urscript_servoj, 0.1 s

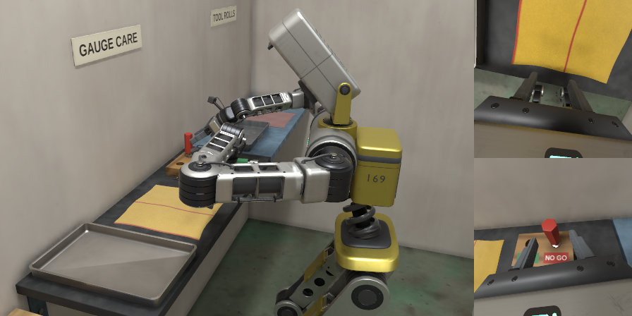R joints 82 78 -86 114 -132 44 -129, 544 -353 971, 81 3 -58, 4 -100 0, 62. L joints 92 27 -88 122 -101 91 -92, 368 47 938, 24 -3 -97, -11 -99 0, 60. Torso joints 368. Base. Camera 72 1161 1553, 19 -90 -39, -98 -21 1
servoj([1.4288, 1.3664, -1.5090, 1.9814, -2.3119, 0.7720, -2.2541]) # right
rq_move(111) # right
servoj([1.6114, 0.4760, -1.5395, 2.1311, -1.7572, 1.5868, -1.6004]) # left
rq_move(116) # left
set_torso([0.368])
set_base([0.000, 0.000, 0.0000])

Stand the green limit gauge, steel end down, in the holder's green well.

servoj([1.4937, 1.3807, -1.4864, 1.9996, -2.0775, 0.9462, -2.3937]) # right
set_base([0.000, 0.000, 0.0001])
